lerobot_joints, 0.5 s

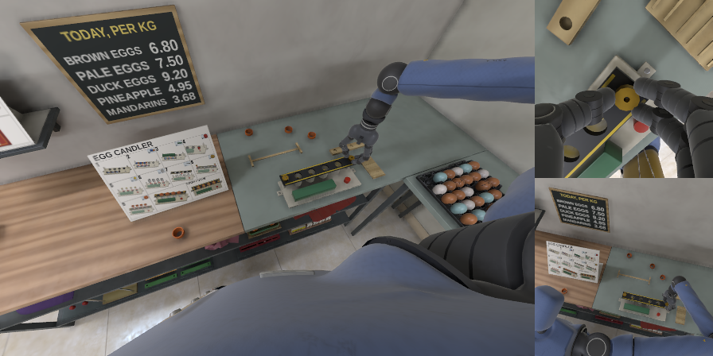R joints 98 73 -118 113 -71 -6 -94, 590 -534 98, 0 0 -100, -75 -67 0, 17, tips 0 -20 176, 15 20 177, -15 20 177. Torso joints 808. Base. Head -14 56. Camera 124 -27 791, 54 -13 -83, -25 -97 0
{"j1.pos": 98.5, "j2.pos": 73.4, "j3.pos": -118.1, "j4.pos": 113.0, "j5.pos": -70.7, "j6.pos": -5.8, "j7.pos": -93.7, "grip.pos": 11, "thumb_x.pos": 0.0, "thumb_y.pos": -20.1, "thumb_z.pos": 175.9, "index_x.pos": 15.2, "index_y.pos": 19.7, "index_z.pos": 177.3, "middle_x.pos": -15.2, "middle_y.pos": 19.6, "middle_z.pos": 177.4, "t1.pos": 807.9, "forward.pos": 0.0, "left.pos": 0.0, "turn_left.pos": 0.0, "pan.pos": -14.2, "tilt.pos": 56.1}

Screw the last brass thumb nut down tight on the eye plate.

{"j1.pos": 97.9, "j2.pos": 73.7, "j3.pos": -117.2, "j4.pos": 112.6, "j5.pos": -71.1, "j6.pos": -5.6, "j7.pos": -37.8, "grip.pos": 2, "thumb_x.pos": 0.0, "thumb_y.pos": -10.6, "thumb_z.pos": 172.6, "index_x.pos": 15.2, "index_y.pos": 13.4, "index_z.pos": 175.3, "middle_x.pos": -15.2, "middle_y.pos": 10.9, "middle_z.pos": 174.5, "t1.pos": 806.7, "forward.pos": 0.0, "left.pos": 0.0, "turn_left.pos": 0.0, "pan.pos": -14.2, "tilt.pos": 56.1}
